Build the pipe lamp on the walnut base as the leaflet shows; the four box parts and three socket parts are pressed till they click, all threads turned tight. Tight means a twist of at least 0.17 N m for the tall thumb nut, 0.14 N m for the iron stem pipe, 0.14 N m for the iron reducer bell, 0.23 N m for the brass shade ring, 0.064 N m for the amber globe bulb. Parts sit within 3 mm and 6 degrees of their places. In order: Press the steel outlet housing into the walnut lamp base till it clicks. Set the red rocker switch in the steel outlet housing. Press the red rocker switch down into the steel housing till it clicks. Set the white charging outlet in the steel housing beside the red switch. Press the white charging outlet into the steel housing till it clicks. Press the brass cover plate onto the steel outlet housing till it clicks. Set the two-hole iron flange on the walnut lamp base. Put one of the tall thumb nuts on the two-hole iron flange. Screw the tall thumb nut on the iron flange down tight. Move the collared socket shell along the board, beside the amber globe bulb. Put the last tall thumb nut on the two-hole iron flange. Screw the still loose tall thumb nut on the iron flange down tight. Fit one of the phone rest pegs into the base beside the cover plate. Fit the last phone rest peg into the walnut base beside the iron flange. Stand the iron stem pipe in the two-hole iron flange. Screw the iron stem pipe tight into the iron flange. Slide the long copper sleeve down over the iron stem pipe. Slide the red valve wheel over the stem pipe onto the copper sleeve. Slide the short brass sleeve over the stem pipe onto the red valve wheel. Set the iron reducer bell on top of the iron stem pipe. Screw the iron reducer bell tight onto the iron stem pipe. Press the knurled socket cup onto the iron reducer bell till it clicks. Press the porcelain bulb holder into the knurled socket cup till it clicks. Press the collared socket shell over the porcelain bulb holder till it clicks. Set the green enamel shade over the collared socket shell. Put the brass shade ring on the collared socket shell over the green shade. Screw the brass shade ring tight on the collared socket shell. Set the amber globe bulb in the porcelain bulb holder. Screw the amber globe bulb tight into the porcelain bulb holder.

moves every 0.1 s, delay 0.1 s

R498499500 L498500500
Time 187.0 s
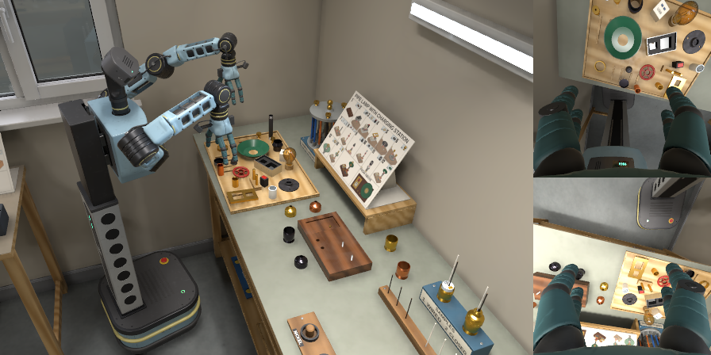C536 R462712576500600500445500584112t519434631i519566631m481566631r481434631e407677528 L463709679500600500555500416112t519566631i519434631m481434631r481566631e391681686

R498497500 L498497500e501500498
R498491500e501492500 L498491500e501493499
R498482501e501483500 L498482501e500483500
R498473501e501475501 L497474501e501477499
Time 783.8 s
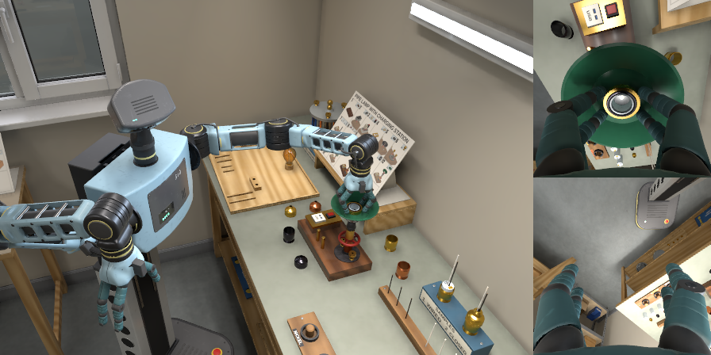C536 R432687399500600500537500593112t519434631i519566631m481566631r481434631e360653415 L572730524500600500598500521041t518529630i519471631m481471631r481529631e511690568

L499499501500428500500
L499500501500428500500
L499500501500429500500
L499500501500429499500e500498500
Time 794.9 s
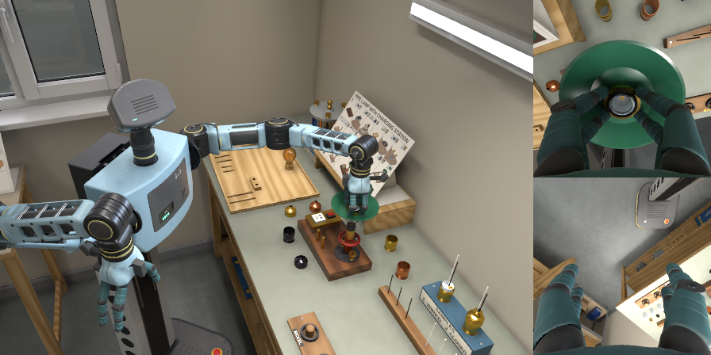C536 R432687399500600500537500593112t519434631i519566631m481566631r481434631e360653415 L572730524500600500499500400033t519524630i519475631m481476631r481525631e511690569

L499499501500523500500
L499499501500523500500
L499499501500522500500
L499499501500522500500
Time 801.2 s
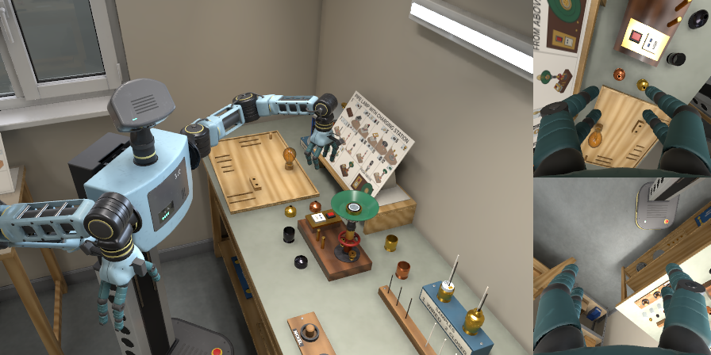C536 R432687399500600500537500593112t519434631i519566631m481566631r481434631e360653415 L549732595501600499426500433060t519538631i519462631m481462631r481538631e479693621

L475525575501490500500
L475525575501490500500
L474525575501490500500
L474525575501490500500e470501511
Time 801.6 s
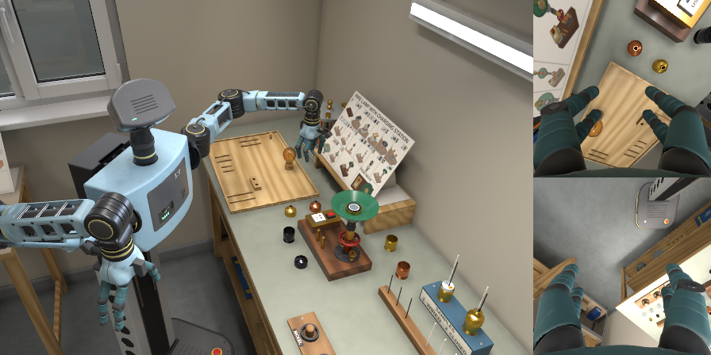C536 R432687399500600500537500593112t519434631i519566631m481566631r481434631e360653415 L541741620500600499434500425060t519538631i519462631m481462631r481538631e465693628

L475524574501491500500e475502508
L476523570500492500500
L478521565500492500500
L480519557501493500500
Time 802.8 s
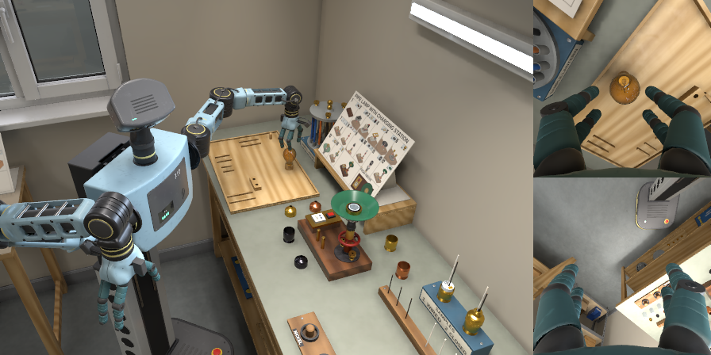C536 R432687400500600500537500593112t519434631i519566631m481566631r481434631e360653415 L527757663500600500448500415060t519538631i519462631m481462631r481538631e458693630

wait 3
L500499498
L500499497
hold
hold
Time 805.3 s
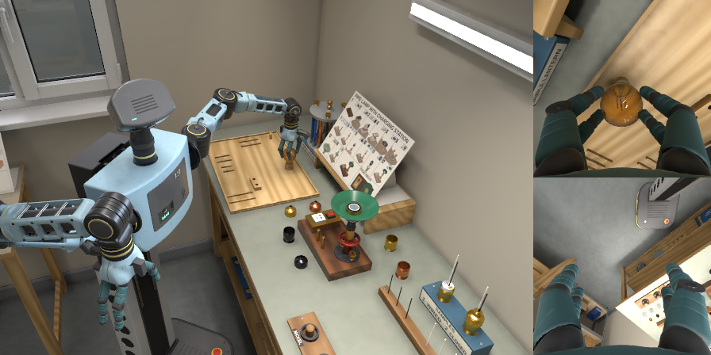C536 R432687399500600500537500593112t519434631i519566631m481566631r481434631e360653415 L527770661500600500448500415042t519528632i519470631m481470631r481530631e460694629

Lt500493497i500512497m500512497r500488497
Lt500491498i500514497m500514497r500486497
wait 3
L499498500
L499491500
L499483499e494500502
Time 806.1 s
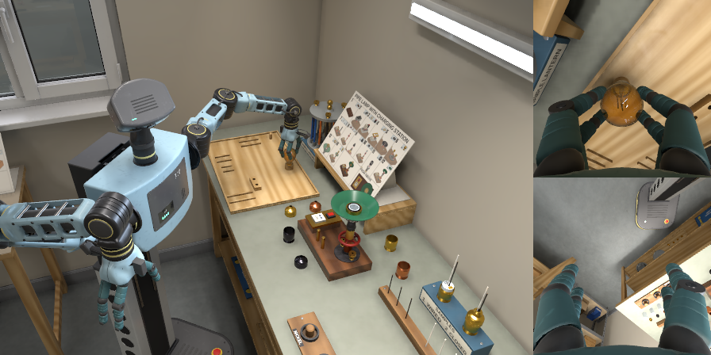C536 R432687399500600500537500593112t519434631i519566631m481566631r481434631e360653415 L527770661500600500448500415037t519526631i519473631m481472631r481528631e460694629

L500472496500498500500e492500503
L502464489500495500500
L507461474500489500500
L513462456500483500500
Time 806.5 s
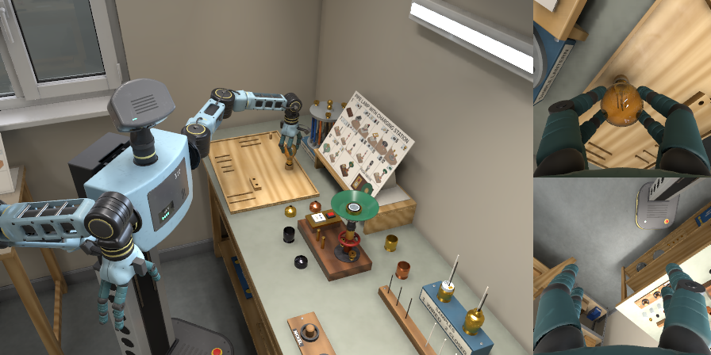C536 R432687400500600500537500593112t519434631i519566631m481566631r481434631e360653415 L527762660500600500449500414037t519526631i519473631m481472631r481528631e458694630

L518464441500477500500
L520464433500473500500
L521464429500470500500
L521464428499469500500
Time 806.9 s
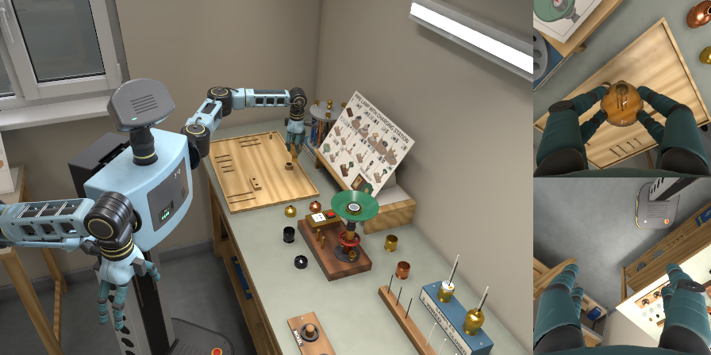C536 R432687399500600500537500593112t519434631i519566631m481566631r481434631e360653415 L533749641500600501474501403037t519526631i519473631m481472631r481528631e458692630

L522464428499467500500
L522464428499466500500
L522465428499465500500
L521465428499465500500
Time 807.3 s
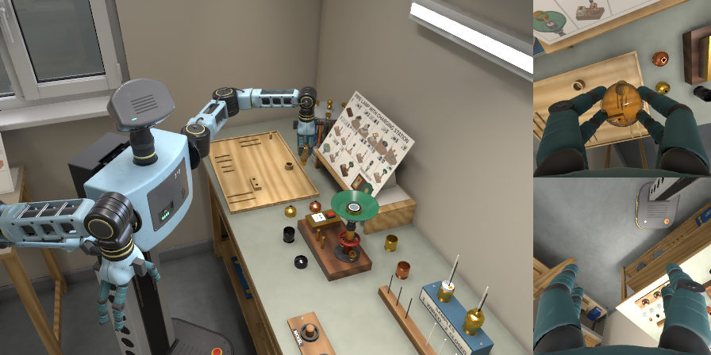C536 R432687399500600500537500593112t519434631i519566631m481566631r481434631e360653415 L541737618500600500512500401037t519526631i519473631m481472631r481528631e467692627

L521464428499465500500
L521464428500464500500
Re500500500 L521464428500464500500e548494468
L521464428500464500500e547490463
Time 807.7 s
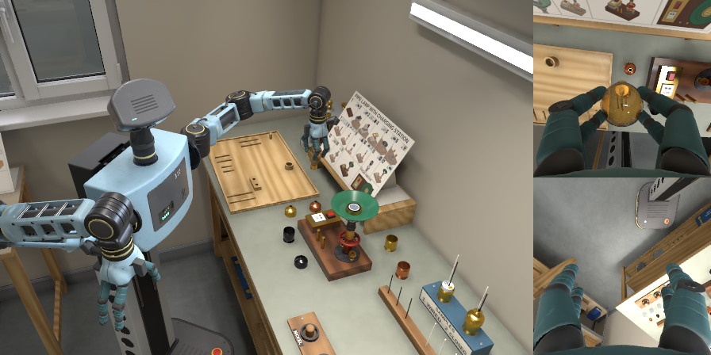C536 R432687399500600500537500593112t519434631i519566631m481566631r481434631e360653415 L548725594500600500550500413037t519526631i519473631m481472631r481528631e482692619

L520463429499464500500
L520464429499465500500
L520465429500465500500e538476449
L520466428500466500500e532465445
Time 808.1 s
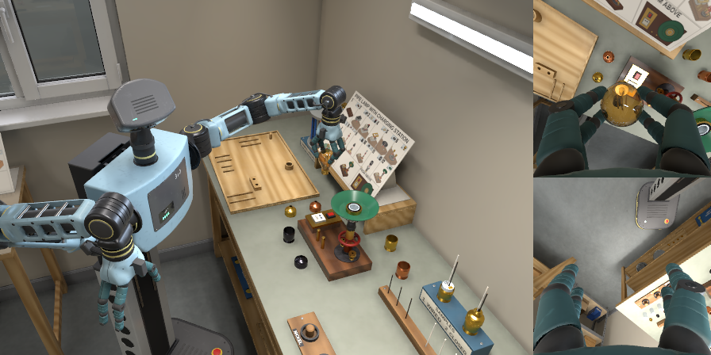C536 R432687399500600500537500593112t519434631i519566631m481566631r481434631e360653415 L556713570500600500580500440037t519526631i519473631m481472631r481528631e497687604

L521469428500467499500e525458442
L521474429500469499500e521462437
L520482432500471499500
L519490436500474499500
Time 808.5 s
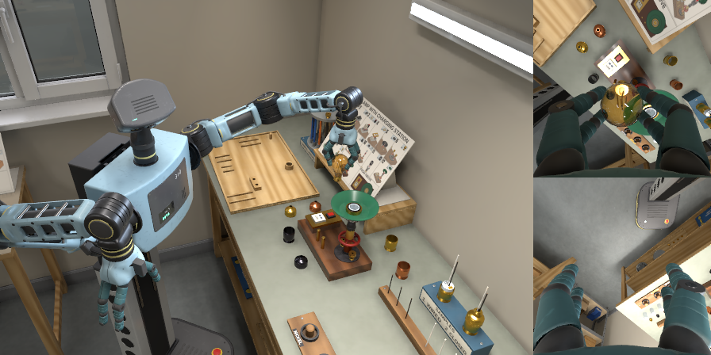C536 R432687399500600500537500593112t519434631i519566631m481566631r481434631e360653415 L562705549499600500595501470037t519526631i519473631m481472631r481528631e504677589

L517496442500478499500
L515500450500482499500
L512503460499486499500
L509506470499489499500
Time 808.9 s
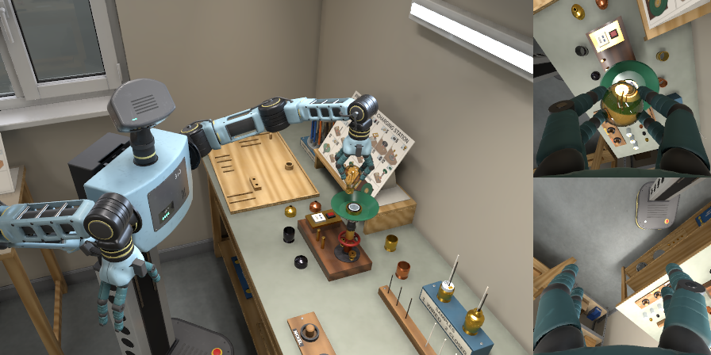C536 R432687399500600500537500593112t519434631i519566631m481566631r481434631e360653415 L569702529499600500600501496037t519526631i519473631m481472631r481528631e508672567

L505510482
L502512492500497499500
L500509499500499499500
hold
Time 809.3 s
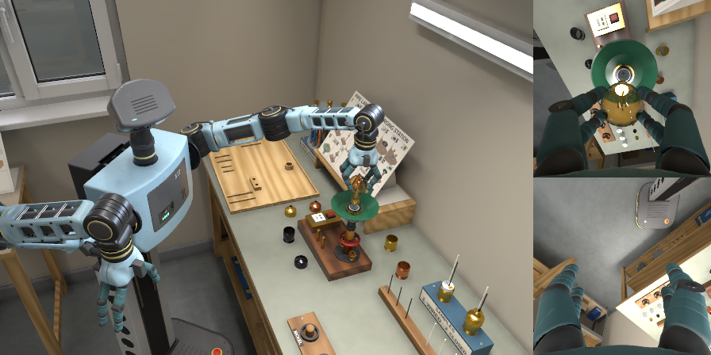C536 R432687399500600500537500593112t519434631i519566631m481566631r481434631e359653415 L571704520499600500600501506037t519526631i519473631m481472631r481528631e508673556

L499502502
hold
hold
hold
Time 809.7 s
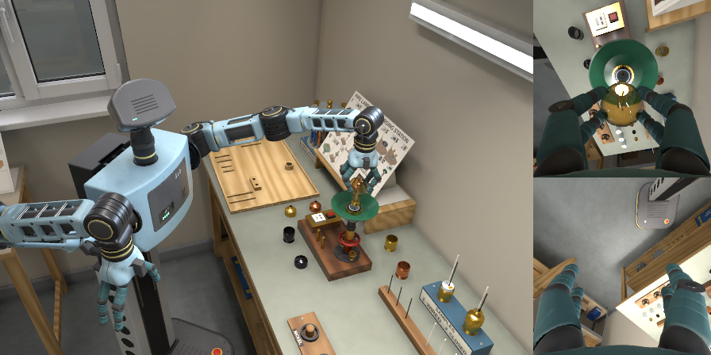C536 R432687399500600500537500593112t519434631i519566631m481566631r481434631e360653415 L571706520500600500600500506037t519526631i519473631m481472631r481528631e508674557

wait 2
L498500503
hold
L498500503
hold
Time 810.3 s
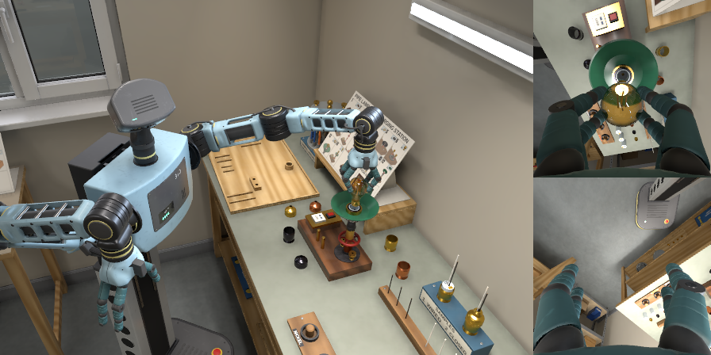C536 R432687399500600500537500593112t519434631i519566631m481566631r481434631e360653415 L571706520500600500600500506037t519526631i519473631m481472631r481528631e508674558

hold
hold
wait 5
L500502507
L500505512
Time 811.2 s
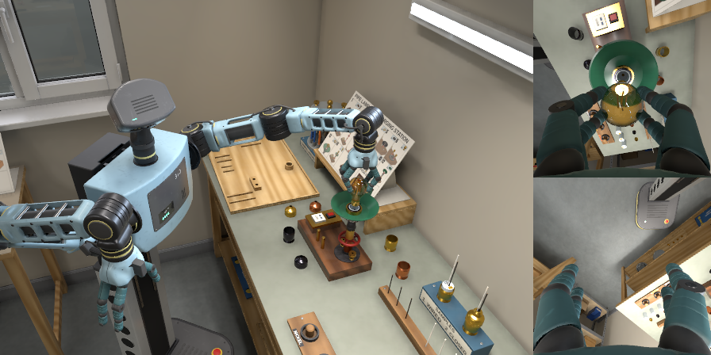C536 R432687399500600500537500593112t519434631i519566631m481566631r481434631e360653415 L571706521500600500600500506037t519526631i519473631m481472631r481528631e508674559

L500507512
L499508508
hold
hold
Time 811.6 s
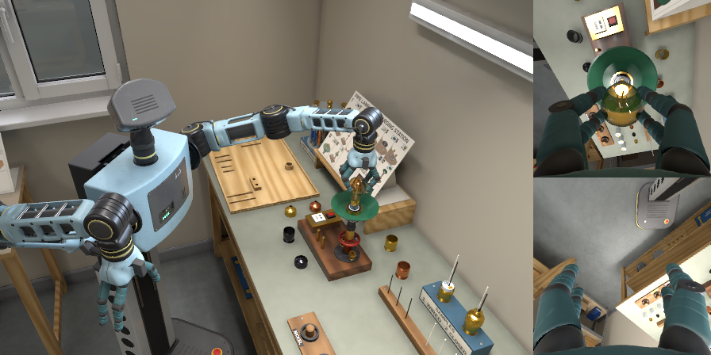C536 R432687399500600500537500593112t519434631i519566631m481566631r481434631e360653415 L572709524500600500600500506037t519526631i519473631m481472631r481528631e509675563

hold
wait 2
Lt499495499i501510498m501511498r501489498
Lt499496499i501508498m501509498r501491498
L498500501t499497500i501507499m501507499r501493499
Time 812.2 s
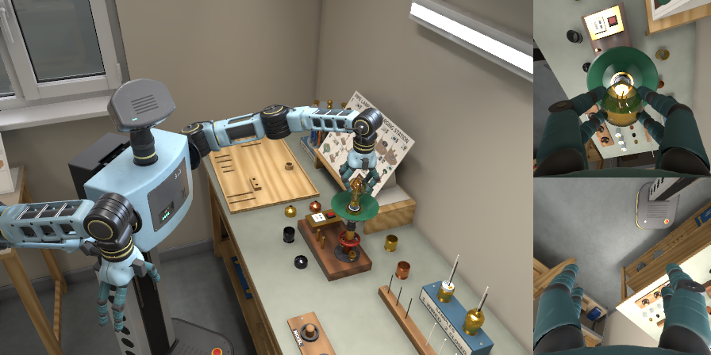C536 R432687399500600500537500593112t519434631i519566631m481566631r481434631e360653415 L572709524500600500600500506038t519527631i519473631m481472631r481528631e509675563

L498502501t500498500i501505499m501506499r501494499
L498503501i501504499m501505499r501495499
L498504501t500498499m501504499
L499505501i501503499r501496499
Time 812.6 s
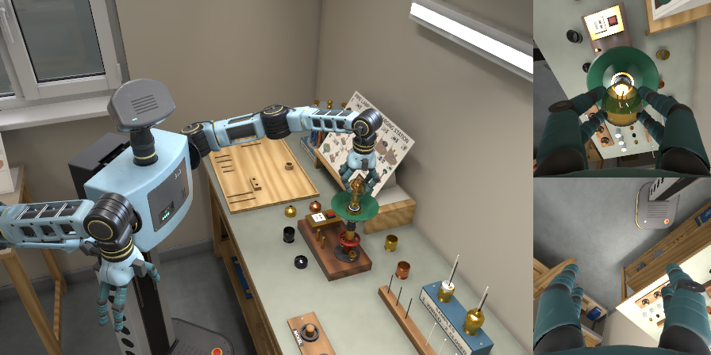C536 R432687399500600500537500593112t519434631i519566631m481566631r481434631e360653415 L571710524500600500600500506039t519527631i519472631m481472631r481528631e509676563

L499506501
L499507501t500499500
L499506501m501504499
L499505502
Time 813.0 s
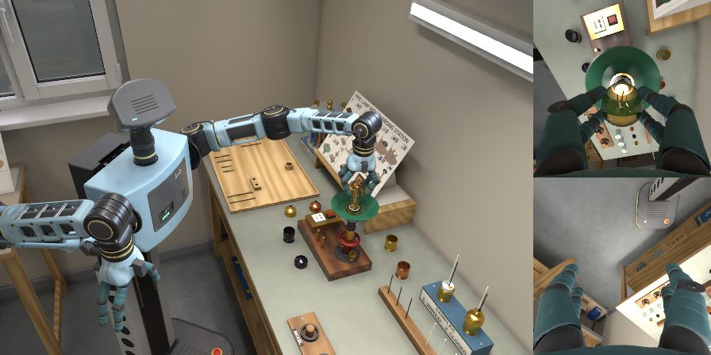C536 R432687399500600500537500593112t519434631i519566631m481566631r481434631e360653415 L571712524500600500600500506039t519528631i519472631m481472631r481528631e509676564

L498503502i501503500m501503500
hold
hold
L499500501
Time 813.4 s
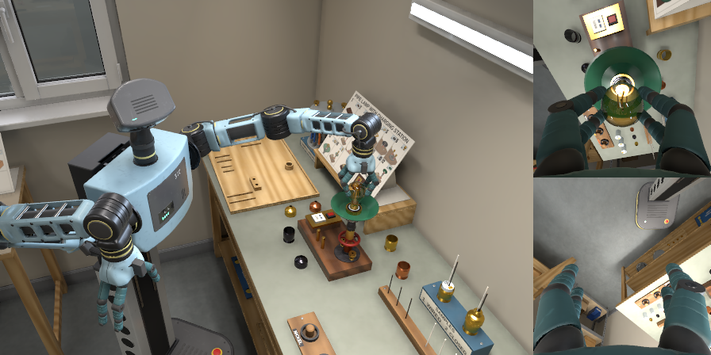C536 R432687399500600500537500593112t519434631i519566631m481566631r481434631e360653415 L571713524500600500600500506039t519528631i519472631m481472631r481529631e509677565

Lr500496500
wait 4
L499500501500502500500
L499500501500514500500i500502500m500502500r500497500
L499500501500529500500t500499500i500501500
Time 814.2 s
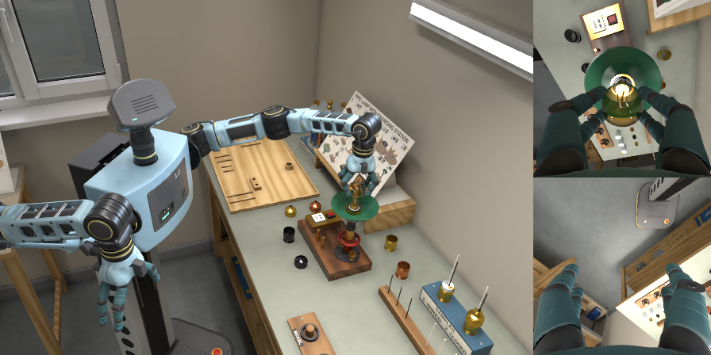C536 R432687399500600500537500593112t519434631i519566631m481566631r481434631e360653415 L571713524500600500600500505039t519528631i519472631m481472631r481529631e509677565

L499500501500545500500m500501500r500498500
L499500501500557500500i500501500
L498500501500564500500
L498500501500567500500
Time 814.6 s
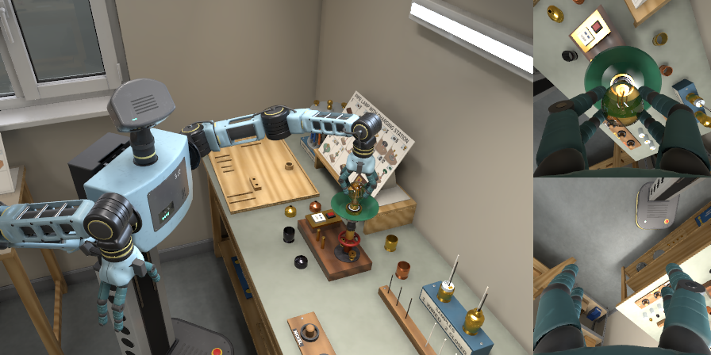C536 R432687399500600500537500593112t519434631i519566631m481566631r481434631e360653415 L571713524500600500590500455040t519528631i519472631m481472631r481529631e509677564

L498500501500568500500m500501500
L498500501500568500500
L498500501500568500500r500499500
L498500501499568500500t499500500i500500499
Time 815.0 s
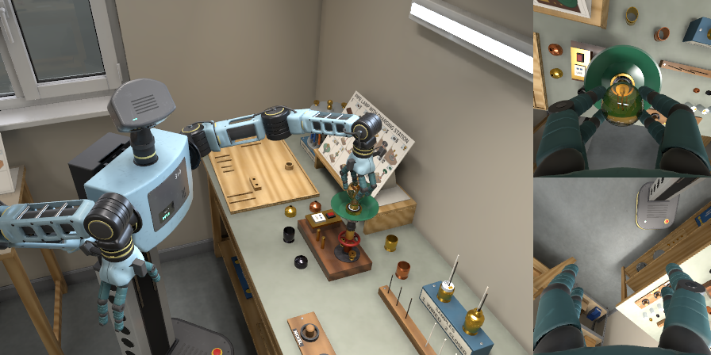C536 R432687399500600500537500593112t519434631i519566631m481566631r481434631e360653415 L571713524500600500533500406040t519528631i519472631m481471631r481529631e509678565

L498500501499568500500
L498500501499568500500
L498500501500568500500t500499500i500501500m500500499r500499499
L498500501500568500500
